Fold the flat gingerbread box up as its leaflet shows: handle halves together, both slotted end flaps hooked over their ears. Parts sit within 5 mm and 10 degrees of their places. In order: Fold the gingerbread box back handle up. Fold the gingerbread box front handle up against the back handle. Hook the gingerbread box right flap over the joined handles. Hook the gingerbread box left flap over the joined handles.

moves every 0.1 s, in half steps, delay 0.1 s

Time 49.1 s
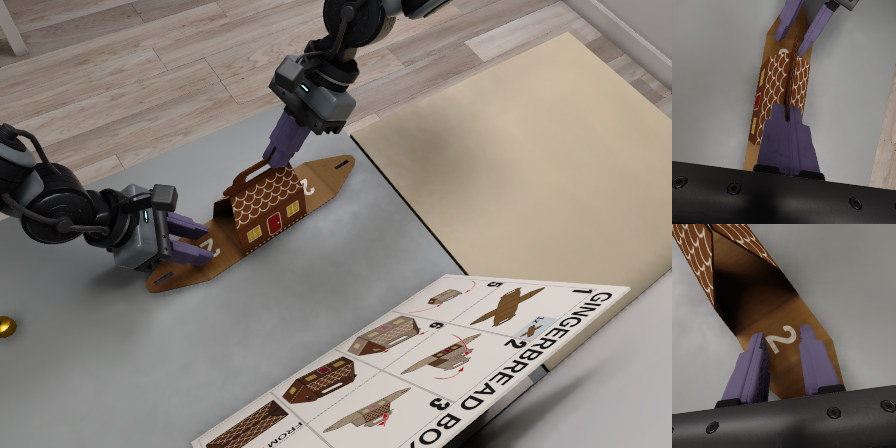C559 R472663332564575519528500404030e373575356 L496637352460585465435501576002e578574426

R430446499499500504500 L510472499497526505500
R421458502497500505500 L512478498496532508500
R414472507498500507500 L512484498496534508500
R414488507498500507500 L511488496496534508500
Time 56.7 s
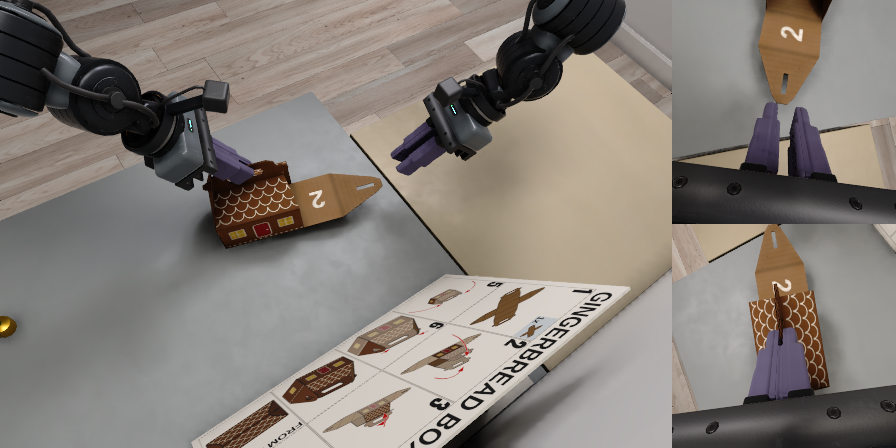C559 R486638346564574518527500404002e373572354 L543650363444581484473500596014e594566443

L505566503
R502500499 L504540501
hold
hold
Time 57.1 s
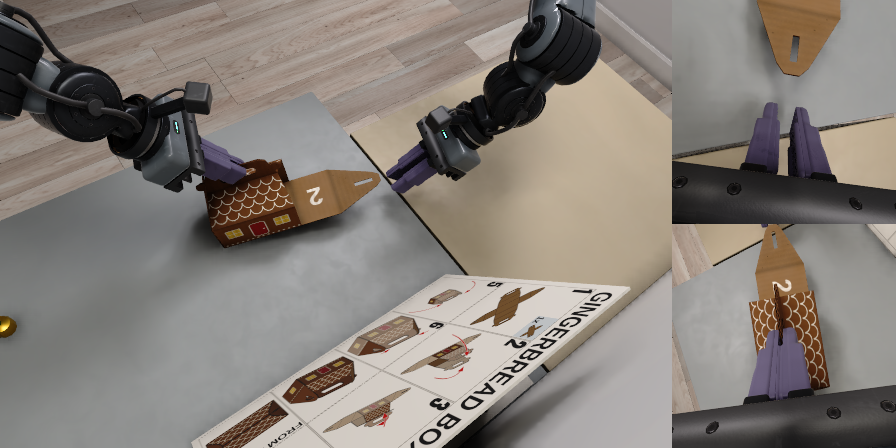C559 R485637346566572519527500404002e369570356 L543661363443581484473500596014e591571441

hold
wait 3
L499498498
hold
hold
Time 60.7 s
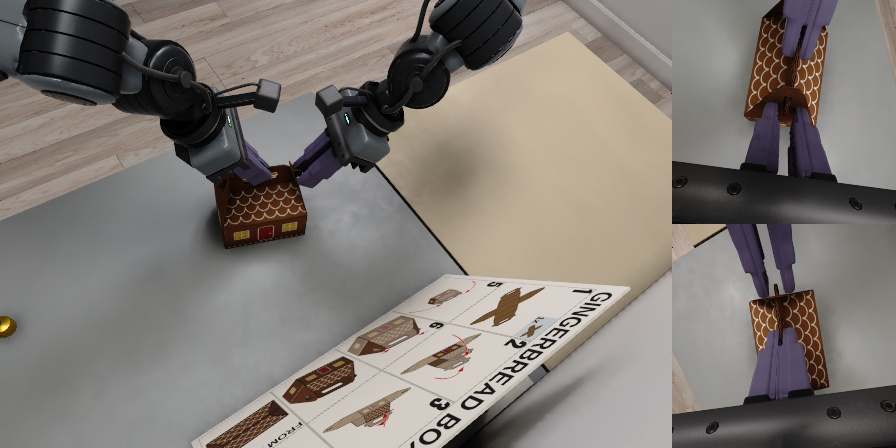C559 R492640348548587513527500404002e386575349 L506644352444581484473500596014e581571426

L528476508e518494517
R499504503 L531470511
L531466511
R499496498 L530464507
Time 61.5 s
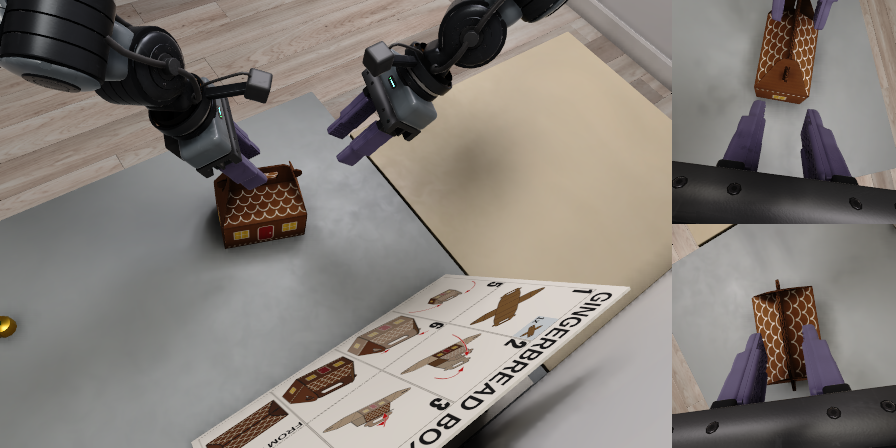C559 R489635347548587513527500404035e384573349 L518630356444581484472501596035e589565432

R463434489 L523460505
R465436490 L521460508
R470446493 L516464505
R477460493 L511474503
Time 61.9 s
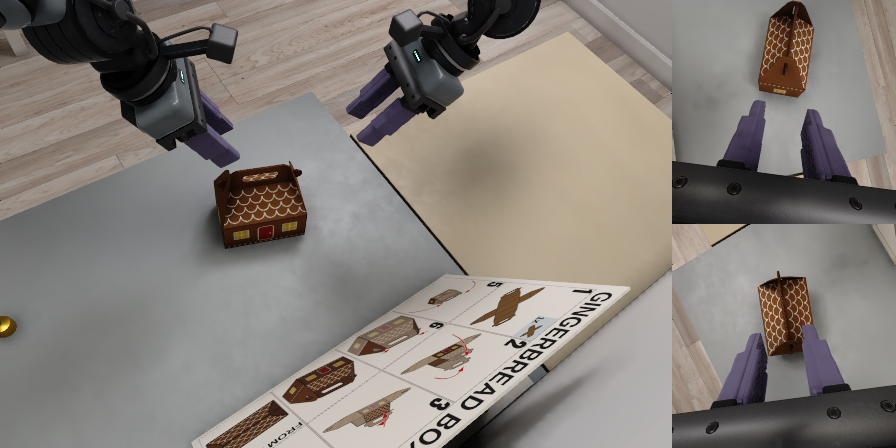C559 R481621345548587513527499404035e376565348 L523621357444581483472501596035e593560435

R488478495 L504486501
hold
hold
hold
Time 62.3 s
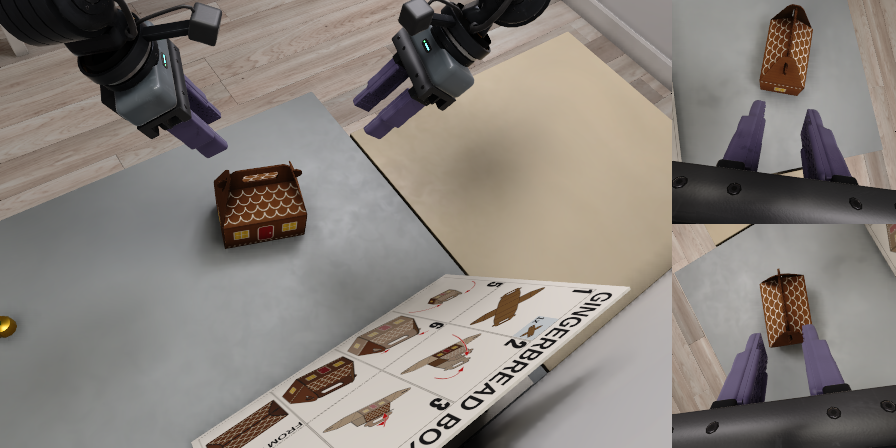C559 R479617344548587513527500404035e374561348 L524619357444581484473500596035e594558435

hold
hold
L501502502
hold
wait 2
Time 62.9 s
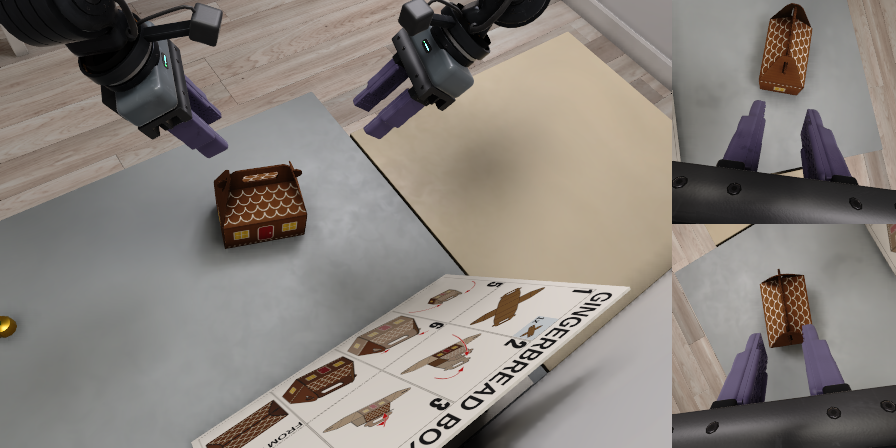C559 R479617344548587513527500404035e374561348 L524619357444581484473500596035e594558435

hold
hold
hold
hold
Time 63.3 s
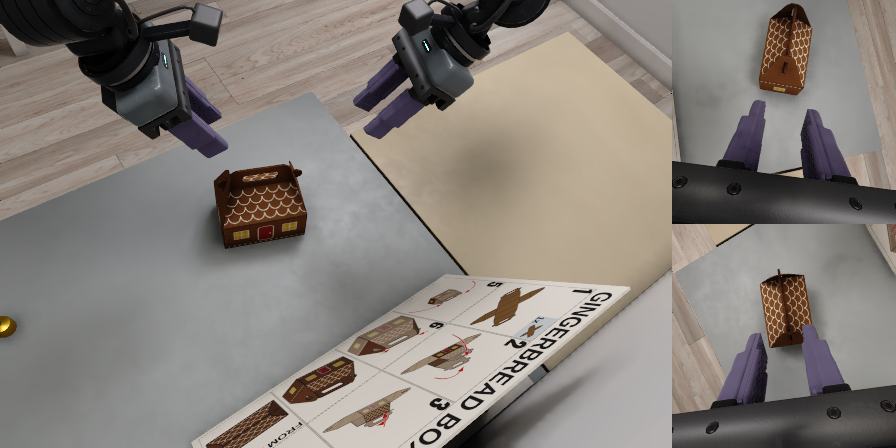C559 R479617344548587513527500404035e374561348 L524619357444581484473500596035e594558435

hold
hold
hold
hold
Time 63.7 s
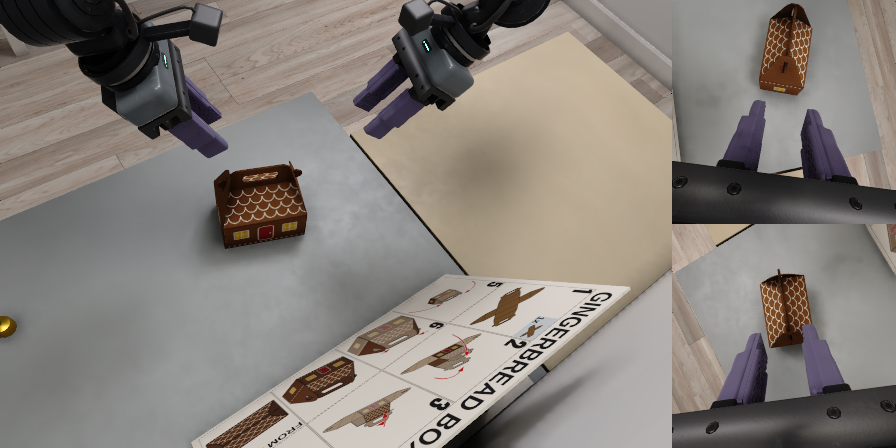C559 R479617344548587513527500404035e374561348 L524619357444581484473500596035e594558435

done
